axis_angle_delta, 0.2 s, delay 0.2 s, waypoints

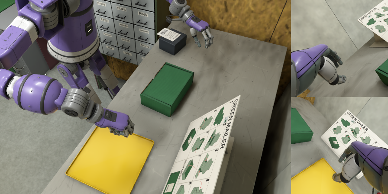R 469 -368 164, 8 4 -100, 90 43 9, 24, tips 15 19 124, 15 74 125, 6 43 74, -10 40 66. L 548 213 173, 45 -13 -88, -85 25 -47, 34, tips 15 -23 124, 23 -71 125, 6 -72 125, -10 -40 66. Base. Camera 799 -704 914, -35 53 -77, 87 50 -5

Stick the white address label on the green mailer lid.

right position: 0.0 0.1 0.0; rotation: -0.51 -0.26 -0.82 0.9; thumb: 0.0 0.0 0.0; index: 0.0 0.0 0.0; middle: 0.0 0.0 -0.1; ring: 0.0 0.0 0.0
left position: -0.1 0.0 0.0; gripper: 3.4; thumb: -0.1 0.0 0.0; index: 0.0 0.0 0.0; middle: 0.0 0.0 0.0; ring: 0.0 0.0 0.0
base: -0.2 -0.1 0.3
